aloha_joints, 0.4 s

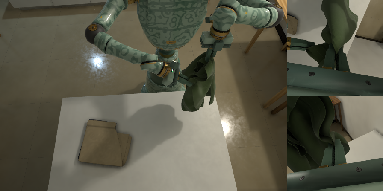R joints 90 32 -91 94 121 -32 -21, 525 37 483, 24 86 -46, 97 -26 1, 3. L joints 100 30 -69 100 143 -136 -58, 453 117 563, 18 -6 -98, 1 100 -6, 5. Torso joints 480. Base. Camera 965 -146 1246, -45 -3 -89, 2 100 -4
[1.738, 0.517, -1.200, 1.737, 2.504, -2.379, -1.020, 0.05, 1.575, 0.555, -1.595, 1.634, 2.117, -0.559, -0.361, 0.03, 0.480, 0.000, 0.000, 0.000]

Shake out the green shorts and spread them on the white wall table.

[1.679, 0.524, -1.192, 1.776, 2.444, -2.357, -1.023, 0.00, 1.890, 0.561, -1.707, 1.636, 2.256, -0.918, -0.191, 0.00, 0.479, 0.000, 0.000, 0.000]
